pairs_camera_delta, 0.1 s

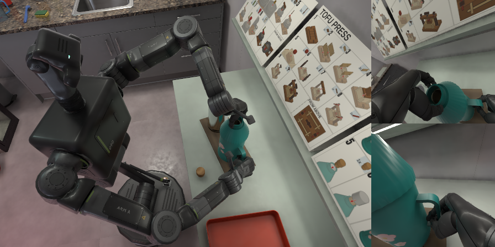R 252 162 1033, -8 -15 98, 98 -18 5, 0, tips 12 43 118, 23 43 123, 2 47 123, -10 41 60, -21 40 55. L 208 -12 908, 7 58 81, -64 65 -40, 47, tips 17 -14 124, 24 -77 125, 6 -77 125, -10 -43 56, -22 -42 51. Base. Camera 1849, -7 -57 -82

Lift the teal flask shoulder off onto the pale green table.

R: position x=+0 y=+0 z=+0 rotation rx=+0.0 ry=+0.1 rz=+0.0 thumb thumb_x=+1 thumb_y=-5 thumb_z=+2 index index_x=+0 index_y=+3 index_z=+2 middle middle_x=+2 middle_y=+2 middle_z=+1 ring ring_x=+0 ring_y=+1 ring_z=-3 little little_x=+1 little_y=+0 little_z=-1 | L: position x=+0 y=+0 z=+0 rotation rx=+0.0 ry=+0.0 rz=+0.0 grip=-15 thumb thumb_x=+3 thumb_y=-39 thumb_z=-12 index index_x=-3 index_y=+20 index_z=-5 middle middle_x=+0 middle_y=+21 middle_z=-7 ring ring_x=+0 ring_y=+0 ring_z=+0 little little_x=+1 little_y=+1 little_z=+0 | base forward=+0 left=+0 turn_left=+0.0
